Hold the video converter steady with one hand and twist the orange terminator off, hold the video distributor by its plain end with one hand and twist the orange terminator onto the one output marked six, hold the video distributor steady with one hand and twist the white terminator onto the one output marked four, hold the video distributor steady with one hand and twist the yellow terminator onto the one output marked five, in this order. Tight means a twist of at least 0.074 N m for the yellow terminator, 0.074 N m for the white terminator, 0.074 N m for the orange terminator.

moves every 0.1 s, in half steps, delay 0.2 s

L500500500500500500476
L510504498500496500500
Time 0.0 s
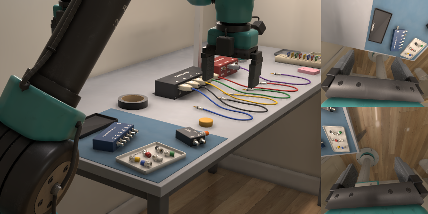C519 R539582518500600500586500449094 L441583607500600500586500448094

L524510495499492502500
L547520491499484502500
L571532486497474501500
L588542482497468503500
L593546480498466504500
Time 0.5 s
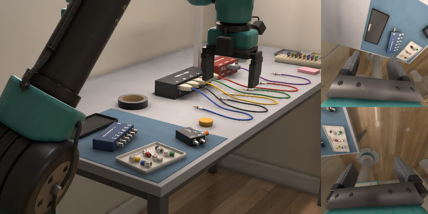C519 R539582518500600500586500449094 L449586605499600499590501457070

L595548481498464504500
L596550482499464502500
L596554482501464503500
L595556481501462503500
L592556482502462501500
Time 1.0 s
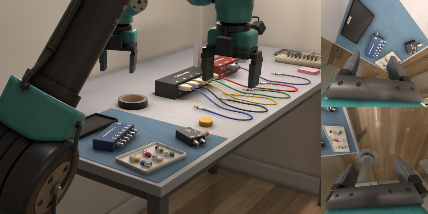C519 R539582518500600500586500449094 L475599600496600497599503489070

L592558482503462499500
L592560482503462499500
L589562483503464497500
L588564482503464497500
L582562486503464497500
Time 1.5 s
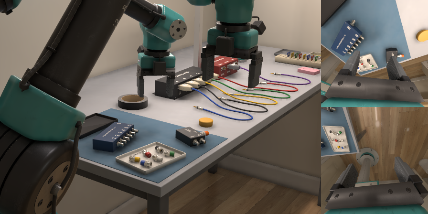C519 R539582518500600500586500449094 L501615595497600497596504526070

L570558488504470495500
L549550492504478495500
L528536496503488497500
L511520500
L502508501
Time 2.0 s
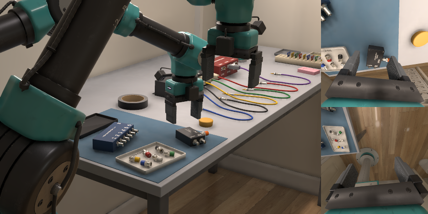C519 R539582518500600500586500449094 L519631592500600500586501552070

L500502500500500500500
L500500500
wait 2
L500502500
L497506501
L497514501
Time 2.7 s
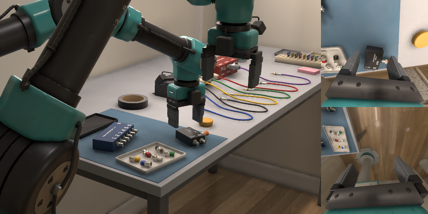C519 R539582518500600500586500449094 L519633592500600500585500552070

L499526502
L499534502
L497536501
L499532502
L499522502
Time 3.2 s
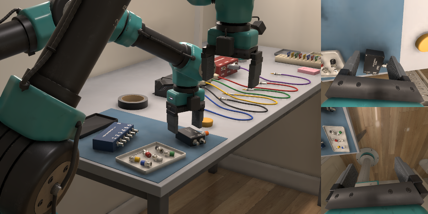C519 R539582518500600500586500449094 L519638592500600500585500552070

L500512500
hold
hold
L500500500500500500460
L500500500500500500460
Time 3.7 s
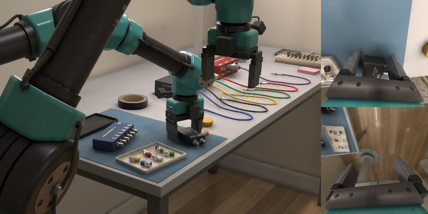C519 R539582518500600500586500449094 L519643592500600500585500552070

L500500500500500500460
L500500500500500500460
L500500500500500500460
L500500500500500500490
L500500500500500500490
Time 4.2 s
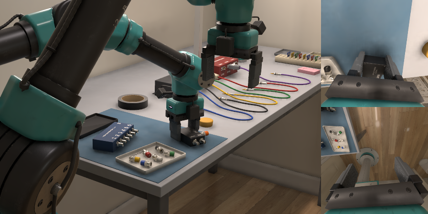C519 R539582518500600500586500449094 L519643592500600500585500552048

L500500500500500500490
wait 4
R499504513498512504460 L500492500
R500510526497526507460 L500482500499502497500
R499520545494544515460 L504468502500510489500
R500526563492560520460 L508458501502520479500
R499530575488570523460 L512452503505532467500
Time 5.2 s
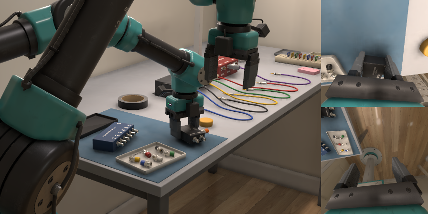C519 R539583522495600498578502437078 L519641592502600500586499551047

R498530582487576525464 L513452501505540457500
R497532585484576528500 L515458500506542455500
R498532588483576530500 L515464500505542457500
R499534591482574534500 L513472501504540458500
R499532591483572536500 L511476500505536463500
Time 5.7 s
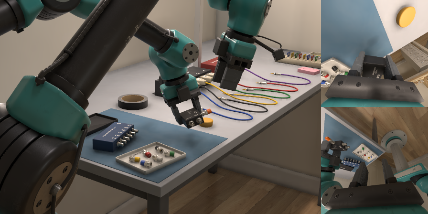C519 R538592544469595497518503402033 L523629592536593499592465519047

R499534595480572537500 L512480498504534465500
R497532594479568539500 L509482499503534467500
R495536591482558538500 L506488500502530470500
R493534579486548533500 L507490499502524475500
R487532557490532524500 L504494500502514484500
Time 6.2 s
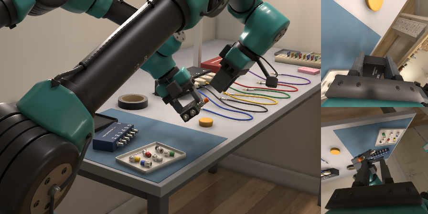C519 R538601570441580511455478413028 L526623592562577486576436488047

R485526535495518513500 L501496498500506494500
R489516517500510506500 L500498500499502497500
R493508506
R497502501
hold
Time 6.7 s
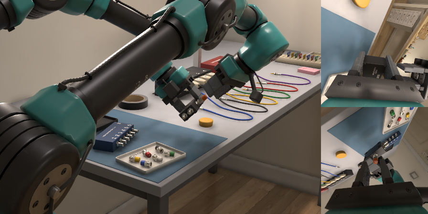C519 R535607581432571520442464427028 L526622592568571481568429481047

hold
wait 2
R498504499
R494506500500498500500
R489508500
R487512499500498500500
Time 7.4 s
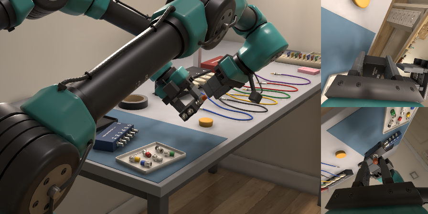C519 R534608581432571520442465427028 L526622592568571481568429481047

R487512499
R488512502
R490508502
R495506502
R498502499
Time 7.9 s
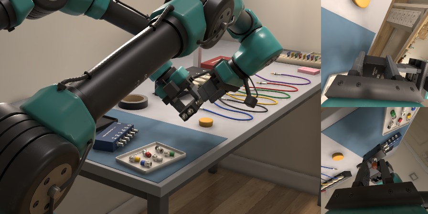C519 R531611581432571519443465426028 L526622592568571481568429481047

R500502500498500499472
hold
hold
hold
hold
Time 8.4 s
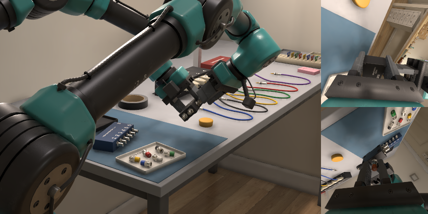C519 R530612582432571518443464426017 L526622592568571481568429481047

hold
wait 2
R500500500510490498500
R500500500521478496500
R500500500534464490500
R501498498547452487500 L500500500
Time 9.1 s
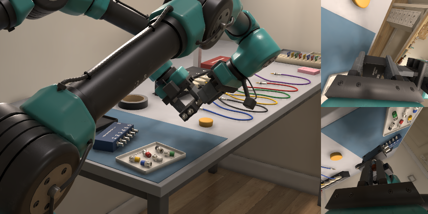C519 R530612582432571518447469421012 L526622592568571481568429481047

R500498500556442484500
R500500500558438485500
R500498500559438483500
R503498499559438483500
R503498499559438483500
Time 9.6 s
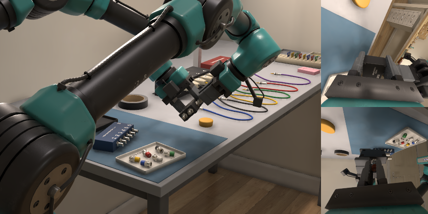C519 R530612582432571518492518402012 L526622592568571481568429481047

R502500501556442486500
R500498500546452489500 L500500500500502500500
R503498499534464490500
R505494498519480495500
R507492499507492499500
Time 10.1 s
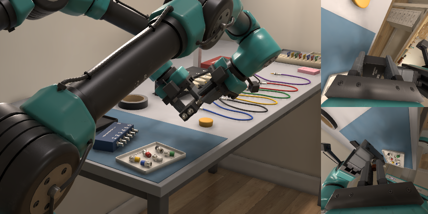C519 R531611581432571518543559432012 L526622592568570480568429481047

R510488498
R512486496
R512488496
R508492497
R503496499
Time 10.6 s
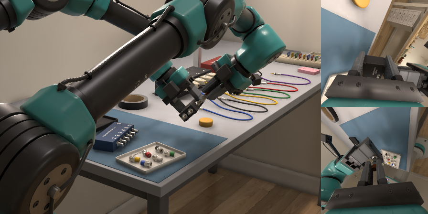C519 R533609581432571518548562438012 L526622592568571480568429480047

hold
hold
R500500500
R502498501 L498500499499498502500
R509492499501500498500 L497502501498494506500
R517484496503496497500 L497504501497488512500
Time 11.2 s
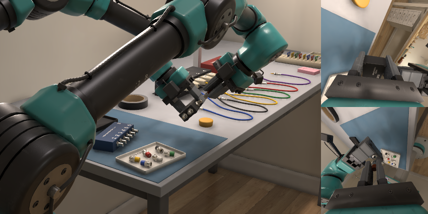C519 R534608581432571518548562438012 L526622592568571480568429480047

R528476496509486489500 L495508502497480523500
R535474499514472476500 L493510501494472530500
R537474505522456464500 L489514500494466534500
R539478510526444454500 L488520502495462537500
R540478512525436450500 L489524500492460540500
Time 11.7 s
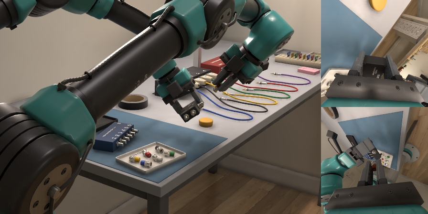C519 R541602580439578515565560452012 L525624592556582488582443497047

R540478514521432450500 L487530501490458544500
R540478514516428450500 L485538500492456546500
R542478513512428451500 L483544499493454549500
R540476512508432456500 L486548498493460543500
R537480511503440462500 L490546498495470533500
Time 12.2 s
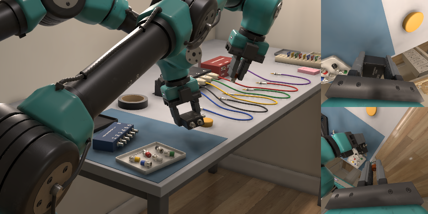C519 R552596583473596504595526516012 L521633592522598497592480535047

R526486511500454470500 L494538498497482518500
R517490507500472480500 L498526499
R507496503499486491500 L500514500
L500508500499500502523
L500502500
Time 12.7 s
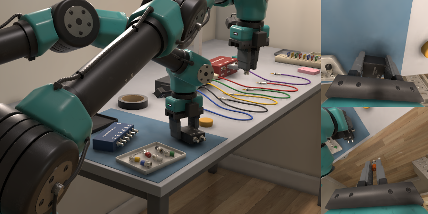C519 R559592586500600500583500555012 L519643592503600496585500553047

L500502500500500500500
hold
hold
hold
L498490499
L496478498502502501511
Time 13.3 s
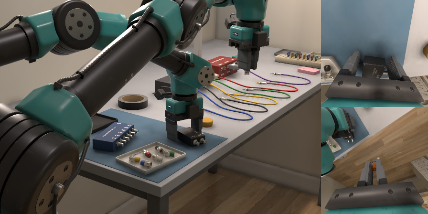C519 R559592586500600500583500556012 L519643592502600496585500553070

L487464495507506505500
L472458490511512511500
L452454484517522516500
L435458479525530519500
L426460476527536518500
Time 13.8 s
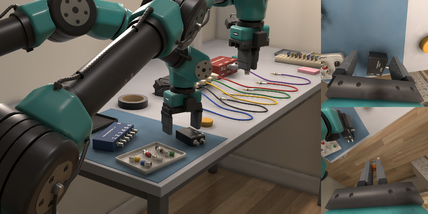C519 R559592586500600500583500556012 L516636591498600501588501548081

L422466474526538515500
L419472471523542512500
L412476467520548508500
L409482464514548502500
L408488461508548497500
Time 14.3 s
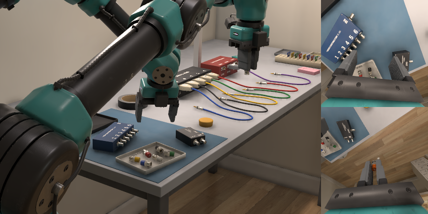C519 R559592586500600500583500556012 L496626584489595527598507517081

L410498460500544494500
L420510462497538492500
L436516471494528493500
L456520480493518495500
R502500501 L476518490495510496500
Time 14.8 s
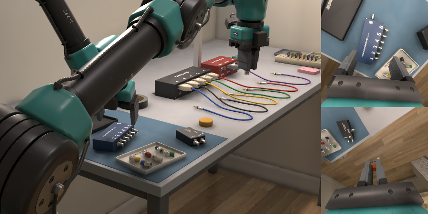C519 R559592586500600500583500556012 L474623575504593536597504478081

L490512498498504499500
R500500500 L497508501
hold
hold
hold
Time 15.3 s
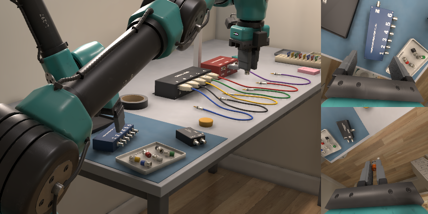C519 R560592586500600500583500556012 L466627571512594532594500465081

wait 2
L502508501
L502516501
L502526501
L502532501501500498500
L501536503
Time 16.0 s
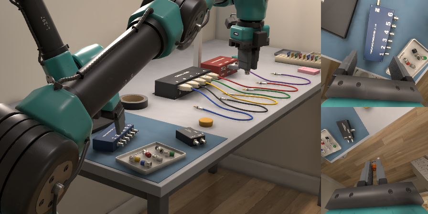C519 R560592586500600500583500556012 L466629571511594532594500465081

L499532502
L500522500
L500512500
hold
hold
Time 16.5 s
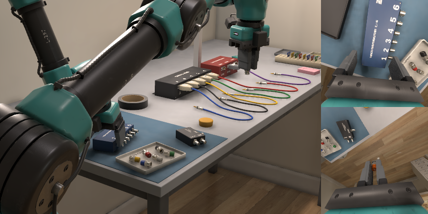C519 R560592586500600500583500556012 L466637571512594532594500465081

L500500500500500500460
L500500500500500500460
L500500500500500500460
L500500500500500500460
L500500500500500500460
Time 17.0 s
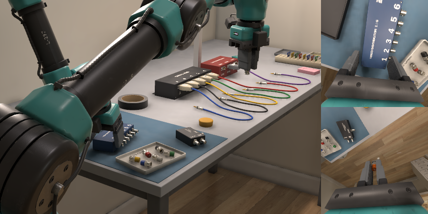C519 R560592586500600500583500556012 L466638571512594532594500465068

L500500500500500500490
L500500500500500500490
L500500500500500500490
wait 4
L500492500
L502482501
L503464503502502505500
L507450505504504512500
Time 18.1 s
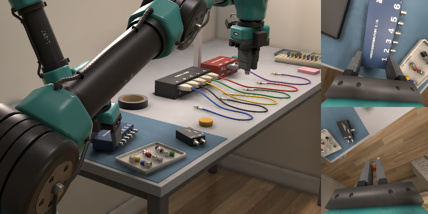C519 R560592586500600500583500556012 L466637571512594532594500466059

L510440506501504518500
L513438510500504522500
L516444509494504524500
L517450505487504521500
L518458503479502513500
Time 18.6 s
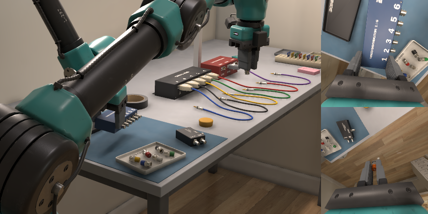C519 R560592586500600500583500556012 L468623573499595531592513462059

L520464504471500507500
L521472502463502500500
L524476499459502489500
R497500501 L526482500455502479500
R493500501 L526488500450502470500
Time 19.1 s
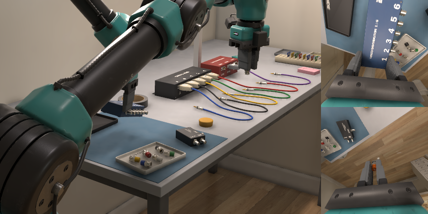C519 R560592586500600500583500556012 L473614574493600504590508457059

R474502504498500499500 L527492503448504459500
R450504510497498501500 L532496502448504448500
R424506516497498501500 L531500504450502438500
R407508520496500500500 L533506505453498431500
R396510521 L531510509460492425500
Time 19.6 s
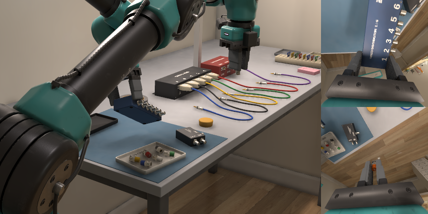C519 R552593588500600499582501557012 L481612574527586458581455462059

R393510523500500500500 L530516510466488421500
R398510520 L527520513473480419500
R405514521502500501500 L525524517478472422500
R423518518504500500500 L519524517483472437500
R445522512 L512520514489476454500
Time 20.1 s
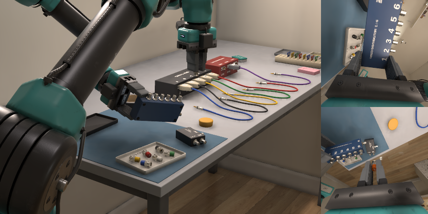C519 R524596593500600498583501556012 L490616576577530444530405490059

R472520506 L507512509493482471500
R488516504 L503506503497492486500
L500502500
hold
R500500500
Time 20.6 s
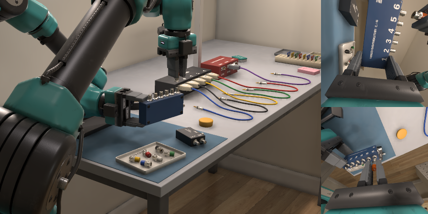C519 R513600596500600499583500556012 L492620578590500456500400500059

L500500500501500498500
hold
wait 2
R503502499
R503506499500502500500
R502512496
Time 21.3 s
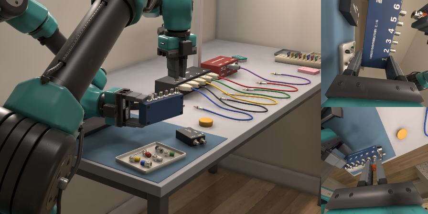C519 R513601596500600499583500556012 L492620578590500456500400500059

R502514496499502502500
R503514497
R501514498
R501510498
R501508498
